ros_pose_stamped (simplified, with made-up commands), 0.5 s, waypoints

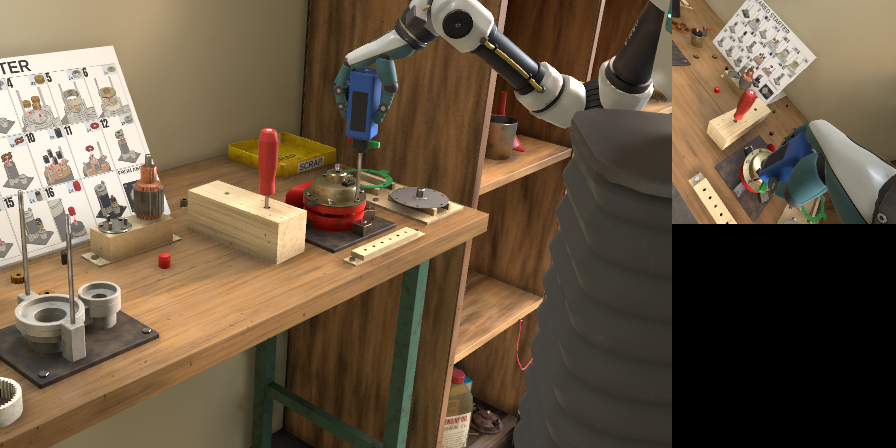R 423 -332 208, 3 2 -100, 97 -23 2, 36, tips 17 21 124, 22 72 125, 4 72 125, -13 69 121, -28 69 109. Base. Camera 351 975 557, 7 -92 -38, -99 -11 7
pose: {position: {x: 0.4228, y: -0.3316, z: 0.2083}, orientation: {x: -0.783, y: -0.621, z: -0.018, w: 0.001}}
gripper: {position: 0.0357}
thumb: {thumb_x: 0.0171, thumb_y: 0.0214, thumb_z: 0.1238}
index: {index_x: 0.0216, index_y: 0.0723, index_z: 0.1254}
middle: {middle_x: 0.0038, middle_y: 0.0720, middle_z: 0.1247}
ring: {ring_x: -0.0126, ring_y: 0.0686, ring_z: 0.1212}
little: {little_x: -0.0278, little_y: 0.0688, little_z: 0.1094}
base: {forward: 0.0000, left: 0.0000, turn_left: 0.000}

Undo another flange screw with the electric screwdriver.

pose: {position: {x: 0.4209, y: -0.3318, z: 0.1988}, orientation: {x: -0.783, y: -0.621, z: -0.010, w: 0.003}}
gripper: {position: 0.0215}
thumb: {thumb_x: 0.0182, thumb_y: 0.0544, thumb_z: 0.1128}
index: {index_x: 0.0201, index_y: 0.0535, index_z: 0.1203}
middle: {middle_x: 0.0041, middle_y: 0.0625, middle_z: 0.1219}
ring: {ring_x: -0.0126, ring_y: 0.0643, ring_z: 0.1201}
little: {little_x: -0.0278, little_y: 0.0686, little_z: 0.1094}
